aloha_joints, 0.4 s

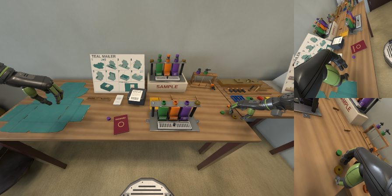R joints 80 72 -96 50 134 -61 -73, 486 -570 32, 0 0 -100, 80 59 0, 43, tips 15 17 124, 24 76 125, 7 75 125, -10 40 66, -22 39 59. L joints 97 84 -75 95 121 -86 -46, 399 398 238, 0 0 -100, -47 88 0, 14, tips 15 -32 124, 23 -61 126, 7 -61 125, -10 -40 66, -21 -39 59. Torso joints 358. Base. Head 0 43. Camera 104 0 532, 73 0 -68, 0 -100 0
[1.686, 1.471, -1.314, 1.662, 2.105, -1.497, -0.806, 0.14, 0.015, -0.032, 0.124, 0.023, -0.061, 0.126, 0.007, -0.061, 0.125, -0.010, -0.040, 0.066, -0.021, -0.039, 0.059, 1.396, 1.261, -1.667, 0.878, 2.334, -1.060, -1.274, 0.45, 0.015, 0.017, 0.124, 0.024, 0.076, 0.125, 0.007, 0.075, 0.125, -0.010, 0.040, 0.066, -0.022, 0.039, 0.059, 0.358, 0.000, 0.000, 0.000, 0.000, 0.749]

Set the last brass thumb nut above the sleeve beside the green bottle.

[1.686, 1.471, -1.314, 1.662, 2.105, -1.497, -0.806, 0.14, 0.015, -0.032, 0.124, 0.023, -0.062, 0.125, 0.006, -0.061, 0.124, -0.010, -0.040, 0.066, -0.021, -0.039, 0.059, 1.341, 1.242, -1.655, 0.853, 2.367, -1.034, -1.311, 0.32, 0.015, 0.023, 0.124, 0.024, 0.068, 0.125, 0.007, 0.068, 0.125, -0.010, 0.040, 0.066, -0.021, 0.039, 0.060, 0.358, 0.000, 0.000, 0.000, 0.002, 0.749]
